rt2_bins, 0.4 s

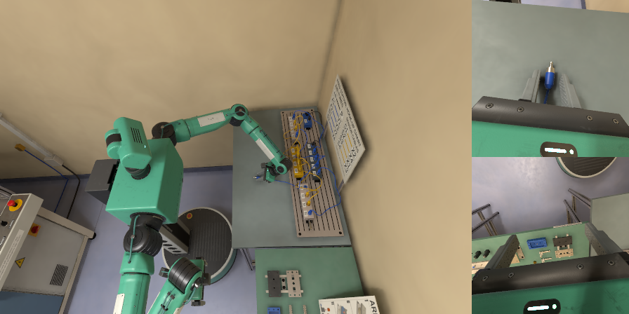R 299 -387 372, 0 0 -100, 0 100 0, 110. L 512 213 17, -67 12 -73, 18 98 1, 32. Base. Camera 527 -484 1298, -10 55 -83, 99 0 -12

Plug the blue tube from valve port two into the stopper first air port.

0 128 128 128 128 128 128 0 128 128 128 128 128 128 254 128 128 128
